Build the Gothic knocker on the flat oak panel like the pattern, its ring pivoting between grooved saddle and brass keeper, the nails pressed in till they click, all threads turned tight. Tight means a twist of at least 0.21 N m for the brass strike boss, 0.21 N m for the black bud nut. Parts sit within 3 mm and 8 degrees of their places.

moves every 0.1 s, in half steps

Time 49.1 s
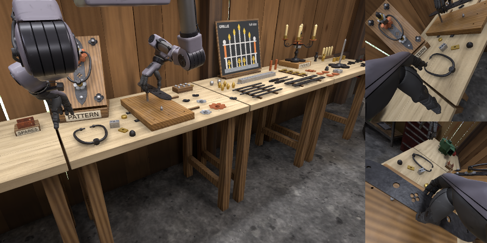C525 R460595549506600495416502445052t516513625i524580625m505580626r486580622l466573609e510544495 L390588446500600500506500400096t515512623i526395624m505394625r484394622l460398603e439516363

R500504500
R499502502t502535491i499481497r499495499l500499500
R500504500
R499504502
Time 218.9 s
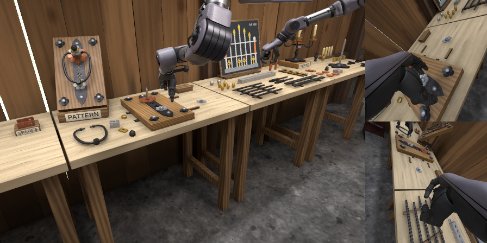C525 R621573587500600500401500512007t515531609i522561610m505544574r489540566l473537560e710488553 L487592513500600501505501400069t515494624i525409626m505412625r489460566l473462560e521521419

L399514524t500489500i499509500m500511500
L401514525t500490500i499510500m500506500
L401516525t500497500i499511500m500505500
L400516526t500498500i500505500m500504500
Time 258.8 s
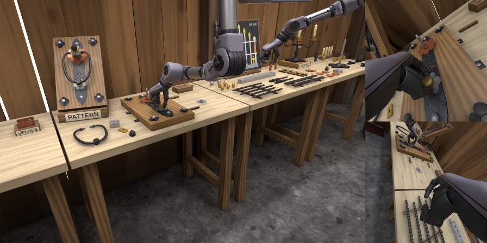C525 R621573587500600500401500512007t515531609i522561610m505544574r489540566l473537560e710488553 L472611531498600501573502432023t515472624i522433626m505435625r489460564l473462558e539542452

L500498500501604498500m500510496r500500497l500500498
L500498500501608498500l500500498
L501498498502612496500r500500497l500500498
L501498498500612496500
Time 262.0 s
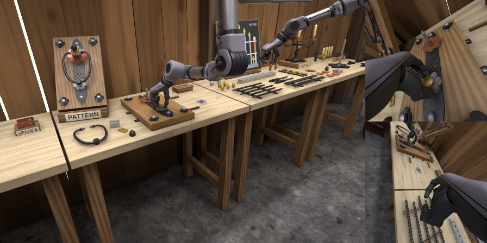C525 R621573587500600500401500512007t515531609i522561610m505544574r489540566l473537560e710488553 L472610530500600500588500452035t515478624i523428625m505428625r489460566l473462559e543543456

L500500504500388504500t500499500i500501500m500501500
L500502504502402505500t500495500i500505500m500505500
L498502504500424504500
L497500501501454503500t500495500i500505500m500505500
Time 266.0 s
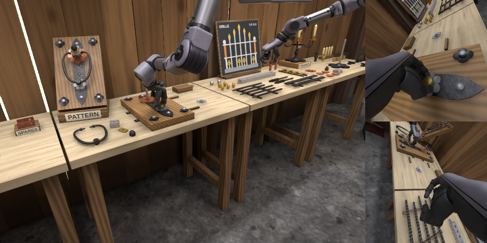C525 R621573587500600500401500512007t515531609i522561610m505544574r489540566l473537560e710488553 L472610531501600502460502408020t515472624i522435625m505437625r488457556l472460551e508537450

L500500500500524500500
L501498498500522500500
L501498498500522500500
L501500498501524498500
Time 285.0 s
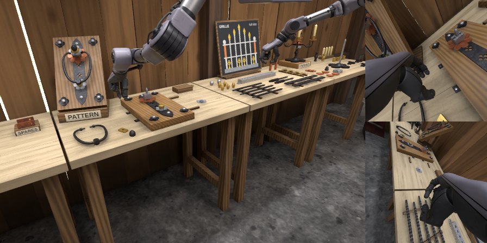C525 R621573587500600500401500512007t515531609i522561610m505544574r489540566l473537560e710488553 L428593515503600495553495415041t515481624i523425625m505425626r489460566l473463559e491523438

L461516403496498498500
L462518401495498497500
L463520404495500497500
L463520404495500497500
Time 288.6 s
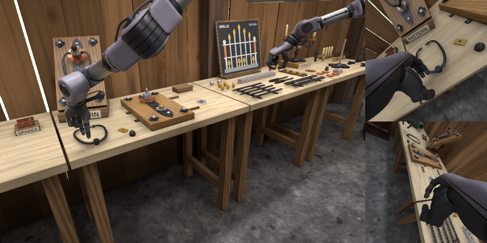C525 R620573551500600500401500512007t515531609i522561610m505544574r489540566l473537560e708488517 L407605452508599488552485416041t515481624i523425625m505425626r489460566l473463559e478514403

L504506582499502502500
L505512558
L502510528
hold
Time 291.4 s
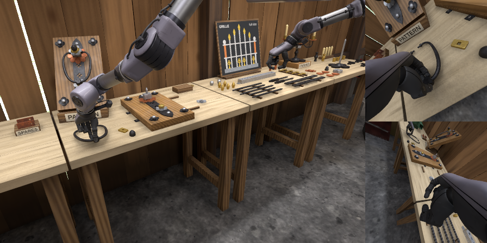C525 R620573551500600500401500512007t515531609i522561610m505544574r489540566l473537560e708488517 L408617462508599488552485416015t515467623i522437626m505437625r489460561l473462555e481526423

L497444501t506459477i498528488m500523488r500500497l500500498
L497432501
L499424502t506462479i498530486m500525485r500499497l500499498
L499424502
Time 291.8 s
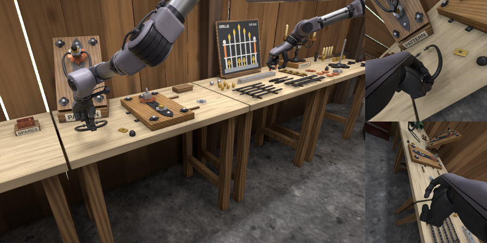C525 R620573551500600500401500512007t515531609i522561610m505544574r489540566l473537560e708488517 L408603462508599487552485416014t513465622i522436626m505435627r488459558l473462553e480521412

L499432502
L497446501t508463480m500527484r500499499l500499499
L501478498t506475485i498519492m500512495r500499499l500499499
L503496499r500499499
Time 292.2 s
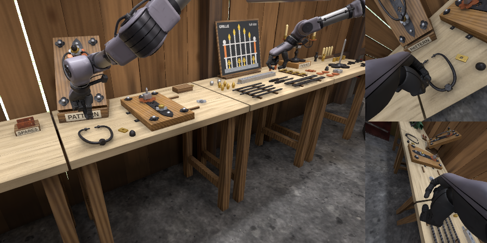C525 R620573551500600500401500512007t515531609i522561610m505544574r489540566l473537560e708488517 L408594463508599487552485416000t515451618i521447624m505450620r488458556l472461552e477513404

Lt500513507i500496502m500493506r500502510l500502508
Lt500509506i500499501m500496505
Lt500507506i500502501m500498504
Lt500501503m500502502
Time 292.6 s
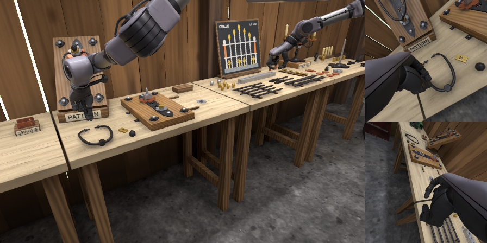C525 R620573551500600500401500512007t515531609i522561610m505544574r489540566l473537560e708488517 L408594463508599488552485416000t515459624i521446625m505447625r489460566l473463559e477513404

Lt500497500i500504500m500502500
Lt502479492i499511496m500510495r500499498l500499498
L504504500t503478490i499511495m500510494
L517518497500498500500t501494496i500499498m500498498r500500499l500500499
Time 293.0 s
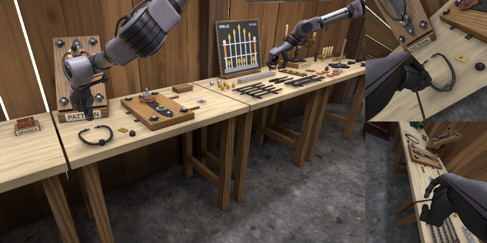C525 R619573551500600500401500512007t515531609i522561610m505544574r489540566l473537560e708488517 L408595463508599488552485416000t515455623i521447625m505451624r489459565l473462558e477513404

L527534495t501516500i501485501m500482501l500500501
L531546495500498500500t500526501i502478500m500480501r500501502
L524548496500498500500t500525502m500479502r500500501l500500501
L515540496
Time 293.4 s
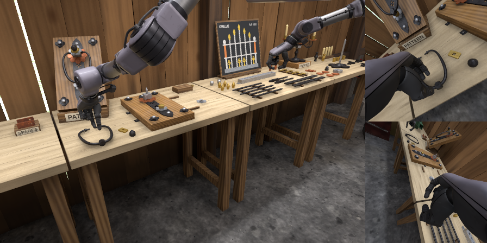C525 R620573551500600500401500512007t515531609i522561610m505544574r489540566l473537560e708488517 L414604462508599488553485416031t515476624i523428626m505431625r489460566l473462559e482519404

L505526498499498502500
L502514501
L500504500
hold
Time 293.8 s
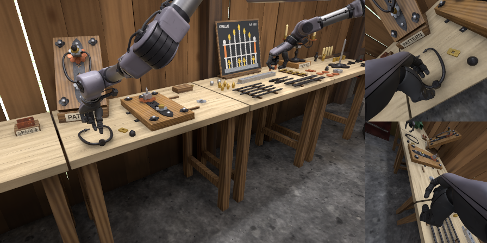C525 R620573551500600500401500512007t515531609i522561610m505544574r489540566l473537560e708488517 L415607461508599487554485417041t515481624i523425625m505425625r489460566l473462559e484521406

hold
L500526500501500498500
L500550500
L501556503
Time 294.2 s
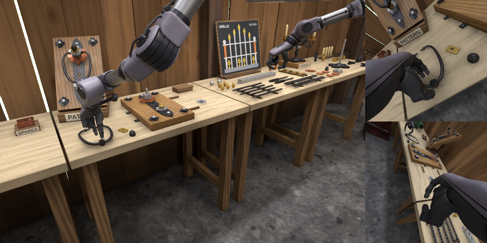C525 R620573551500600500401500512007t515531609i522561610m505544574r489540566l473537560e708488517 L414612461509599488554485417042t515482624i523425625m505425626r489460566l473462559e485524410

L500548500
L500538500
L500530500t500498500i500502500m500502500
L500518500t500494500i500505500m500505500
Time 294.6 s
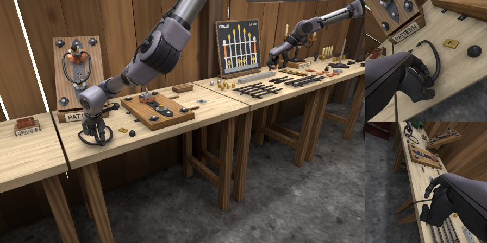C525 R620573551500600500401500512007t515531609i522561610m505544574r489540566l473537560e708488517 L415622462509599488554485417040t515481624i523426625m505426626r489460566l473462559e485528418

Lm500505500
Lt500495500i500505500m500505500
Lt500496500i500505500m500505500
Lt500496500i500505500m500505500
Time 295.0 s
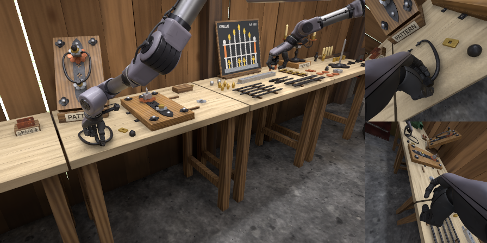C525 R620573551500600500401500512007t515531609i522561610m505544574r489540566l473537560e708488517 L415622461508599488554485417027t515474624i522432625m505432626r489460566l473462559e486528419

Lt500496500i500505500m500506500
Lt500496500i500505500m500506500
Lt500496500i500505500m500506500
Lt500496500i500501500m500500499
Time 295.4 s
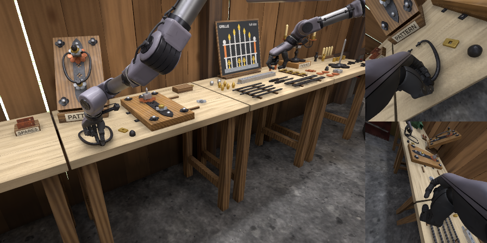C525 R619573551500600500401500512007t515531609i522561610m505544574r489540566l473537560e708488517 L414622462508599488554485417020t515471625i522436626m505437626r489460566l473462559e486528419

Lt501483495i499508498m500509496r500500499l500500499
Lt504466485i499516493m500517491r500500497l500500497
L500498500t506456475i498524489m500524487
L500490500r500500497
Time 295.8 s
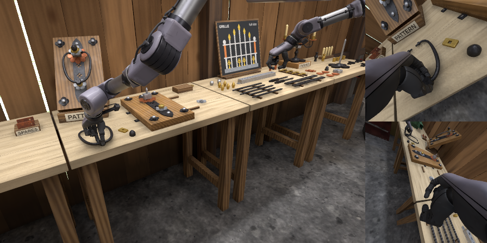C525 R620573551500600500401500512007t515531609i522561610m505544574r489540566l473537560e708488517 L415622461508599488554485417016t515468624i522437625m505437625r489460563l473462557e486528419

L498478499t506457476i498525490m500524488r500500497l500500498
L497464501l500500498
L497452501i498525489m500525487r500500497l500500498
L497446501r500499497l500499498
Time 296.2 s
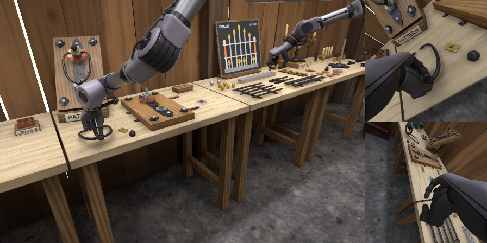C525 R620573551500600500401500512007t515531609i522561610m505544574r489540566l473537560e708488517 L415615461508599488554485417015t514466623i522436626m505436626r489460560l473462555e485526413

L500446500
L499464502t507461478i498527488m500528484r500499497l500499498
L499484502
hold
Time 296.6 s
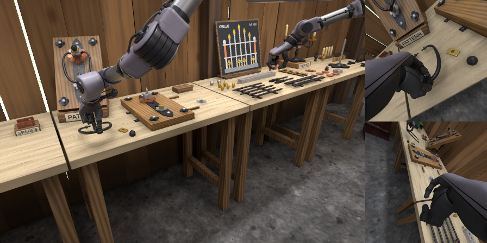C525 R620573551500600500401500512007t515531609i522561610m505544574r489540566l473537560e708488517 L415608462509599487554484417015t514466623i522436626m505435627r488459557l473461552e484522407

Lt508461478r500499499l500499499
hold
hold
L497498501
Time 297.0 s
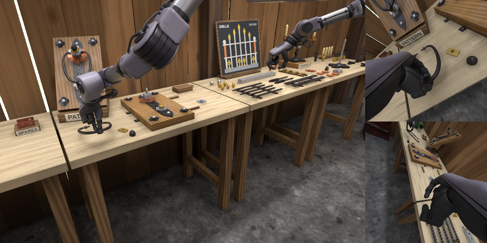C525 R620573551500600500401500512007t515531609i522561610m505544574r489540566l473537560e708488517 L415608461509599487554484417015t514466623i522436626m505436627r488458556l472460552e484522407

hold
hold
hold
L500478496
L503460490
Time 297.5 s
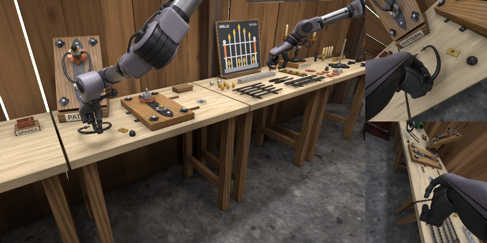C525 R620573551500600500401500512007t515531609i522561610m505544574r489540566l473537560e708488517 L415607461509599487554484417015t514465623i522436626m505435627r488458556l472460552e484521406

L508446479t508462479i498528487m500529483r500499500l500499499
L516444472
L520448468
L519458467
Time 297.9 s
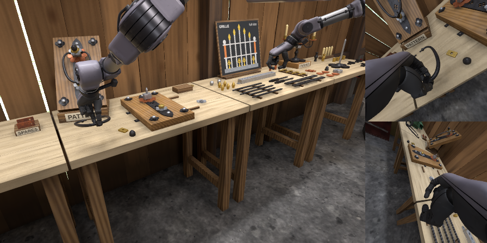C525 R620573551500600500401500512007t515531609i522561610m505544574r489540566l473537560e708488517 L418596456508599487554484417015t516466623i522436626m505437627r488457556l472459551e480507393

L518476473
L515490478
L508498488
hold
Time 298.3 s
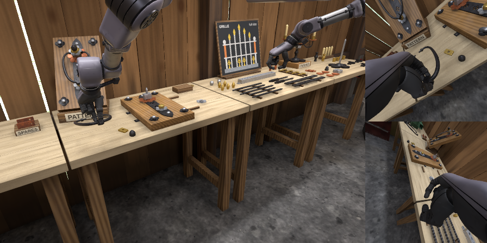C525 R620573551500600500401500512007t515531609i522561610m505544574r489540566l473537560e708488517 L421593451509599487554484417015t517466623i522436626m505437627r488457556l472459551e477496388

hold
hold
hold
Lt504462479m500527483 B505494500
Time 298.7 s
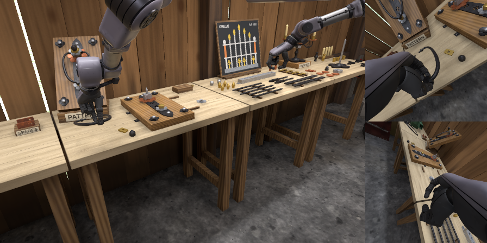C525 R620573551500600500401500512007t515531609i522561610m505544574r489540566l473537560e708488517 L421593451509599487554484417015t517466623i522436626m505437627r488457556l472459551e476496388

B513483500
B522472500
B529463500
B533456500
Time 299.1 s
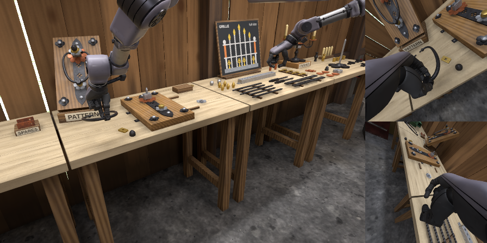C525 R624573563500600500401500512007t516531609i522561610m505544574r489540566l473537560e713488529 L425593463509599487554484417015t516466623i522436626m505437627r488457556l472459551e481496400

B537451500
B537451499
B535455499
B530462500
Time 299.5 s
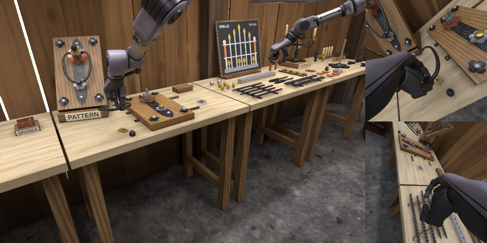C525 R634573588500600500401500512007t515531609i522561610m505544574r489540566l473537560e722488553 L435593488509599487553485417015t516466623i522436626m505437627r488457556l472459551e490496424

B524470500
B515480500
hold
hold
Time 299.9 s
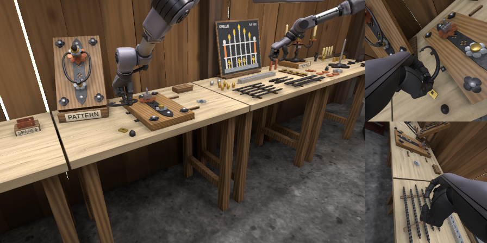C525 R638573599500600500401500512007t516531609i522561610m505544574r489540566l473537560e726488564 L439593499509599487553484417015t516466623i522436626m505437627r488457556l472459551e494496436

Lt505462481i498529487m500528483
hold
hold
hold
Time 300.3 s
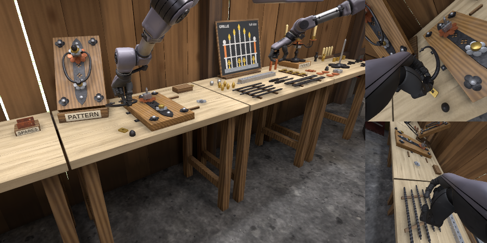C525 R638573598500600500401500512007t516531609i522561610m505544574r489540566l473537560e726488563 L439593498509599487554484417015t515467623i522436626m505437627r488457556l472459551e494496435

hold
L504480506
L513462515
L523456529
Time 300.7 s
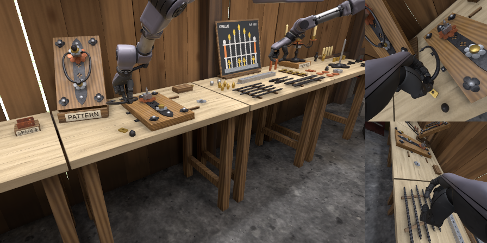C525 R638573598500600500401500512007t516531609i522561610m505544574r489540566l473537560e726488563 L440591499509599487554484417015t515467623i522436626m505437627r488457556l472459551e491490434

L537458543
L545464549
L546468552
L545474553
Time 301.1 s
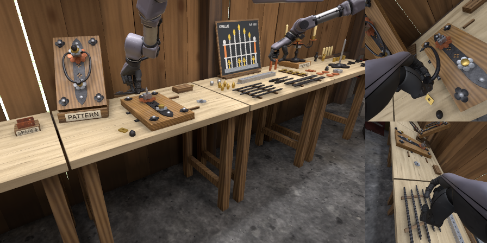C525 R638573598500600500401500512007t516531609i522561610m505544574r489540566l473537560e726488563 L449582509509599487553484417015t515467623i522436626m505437627r488457556l472459551e487481436

L548478557
L550484556
L550486556
L549490555
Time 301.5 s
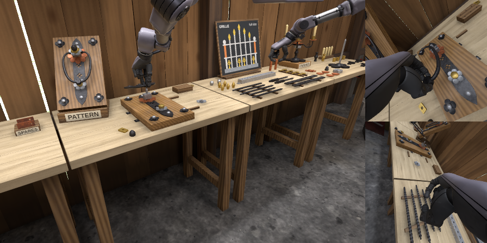C525 R638573598500600500401500512007t516531609i522561610m505544574r489540566l473537560e726488563 L460578520509599487554484417015t515467623i522436626m505437627r488457556l472459551e496498434

L549496555
L545506549
L536514540
L521520526
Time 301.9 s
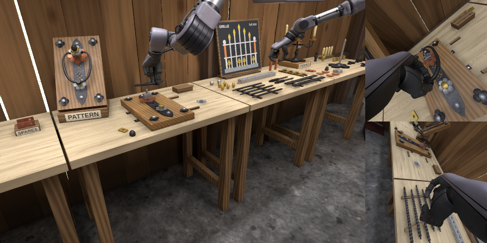C525 R638573598500600500401500512007t516531609i522561610m505544574r489540566l473537560e726488563 L470579531509599487554484417015t515467623i522437626m505437627r488457556l472459551e512521442

L508520511
L501512503
hold
hold
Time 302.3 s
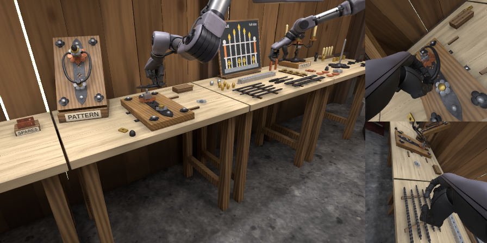C525 R638573598500600500401500512007t516531609i522561610m505544574r489540566l473537560e726488563 L471582532509599487553484417015t515467623i522437626m505437627r488457556l472459551e517526445

L498498499t505462481m500528482
hold
L498502499503502499500
L500506500504504500500
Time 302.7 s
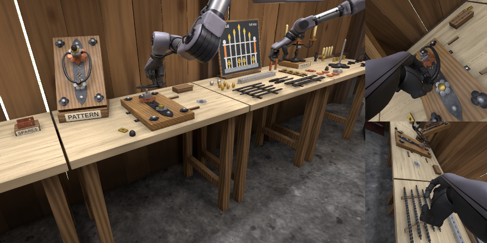C525 R638573598500600500401500512007t516531609i522561610m505544574r489540566l473537560e726488563 L471583532509599487553484417015t515467623i522437626m505437626r488457556l472459551e516526445

L500514500504504500500
L500520500
L499524502502502501500
L499528502
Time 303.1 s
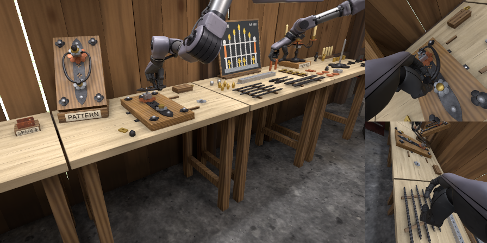C525 R638573598500600500401500512007t516531609i522561610m505544574r489540566l473537560e726488563 L471587532509599488551485415015t515467623i522437626m505437626r488457556l472459551e518528446

L500528500
L498524499
L498514499
hold
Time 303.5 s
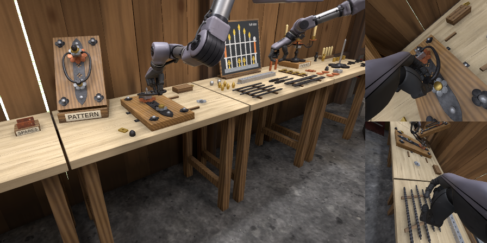C525 R638573598500600500401500512007t516531609i522561610m505544574r489540566l473537560e726488563 L471593532509599488551485415015t515467623i522437626m505437626r488457556l472459551e521530448

hold
hold
hold
hold
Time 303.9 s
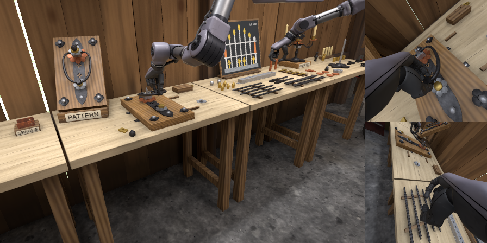C525 R638573598500600500401500512007t516531609i522561610m505544574r489540566l473537560e726488563 L471593532509599488551485415015t515467623i522437626m505437626r488457556l472459551e522530448

L500496500
hold
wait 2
L499498502
L499500502503500499500
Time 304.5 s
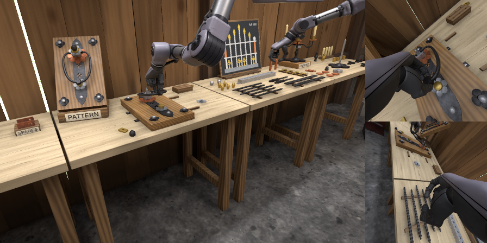C525 R638573598500600500401500512007t516531609i522561610m505544574r489540566l473537560e726488563 L471593532510599488551485415015t515467623i522437626m505437626r488457556l472459551e522530448

L499502502
L499504502
L499506502
L500508500
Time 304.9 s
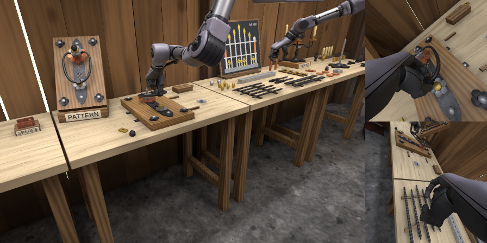C525 R638573598500600500401500512007t516531609i522561610m505544574r489540566l473537560e726488563 L471594532510599489551485415015t515467623i522437626m505437626r488457556l472459551e522531449

L500506500
L500506500
L500506500
L498504499
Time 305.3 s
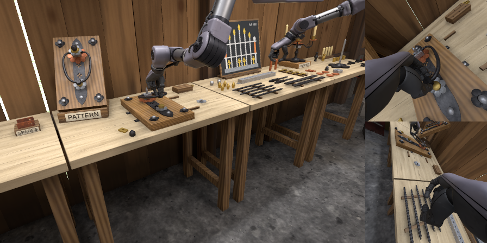C525 R638573598500600500401500512007t516531609i522561610m505544574r489540566l473537560e726488563 L471596532510599489551485415015t515467623i522437626m505437626r488457556l472459551e523532450

L498504499
L500506500
L501508498
L501508498
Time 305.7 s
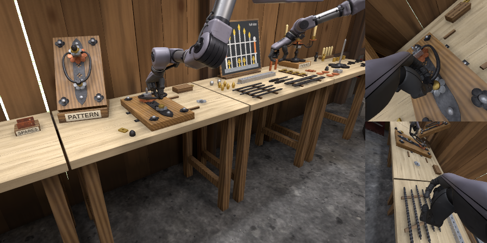C525 R638573598500600500401500512007t516531609i522561610m505544574r489540566l473537560e726488563 L471598531510599489551485415015t515468624i522437626m505438626r488457556l472459551e524532450

L501506498
L500506500
L500508500
L500508500
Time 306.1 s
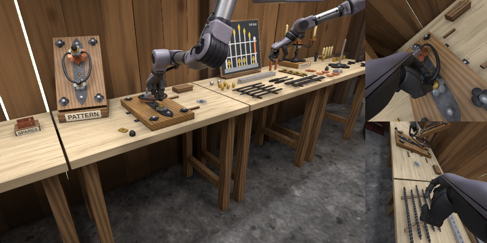C525 R638573598500600500401500512007t515531609i522561610m505544574r489540566l473537560e726488563 L471600531510599489551486415015t515468624i522438626m505438626r488457556l472459551e525533451

L501508498t506460479i498527486m500527482
L501508498500500500500
L501508498
L501510498
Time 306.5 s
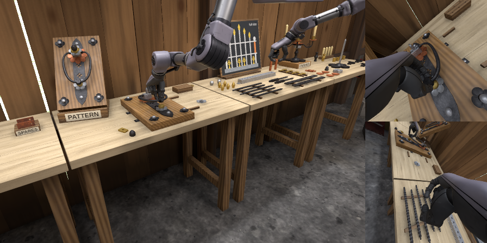C525 R638573598500600500401500512007t516531609i522561610m505544574r489540566l473537560e726488563 L471602531510599489551486415015t515469624i522439625m505439625r488457556l472459551e526534452

L501510498
L501508498t506458479i498525488m500525484
L501508498
L501508498
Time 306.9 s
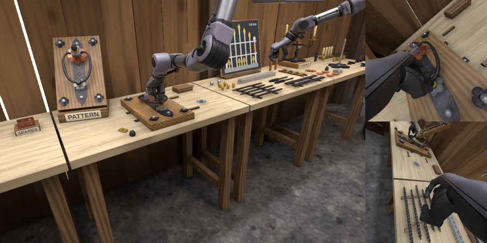C525 R638573598500600500401500512007t516531609i522561610m505544574r489540566l473537560e726488563 L471604531510599489551486415015t515470624i522439625m505439624r488457556l472459551e527534453

L501508498
L501510498
L501508498t507457478m500524485
hold
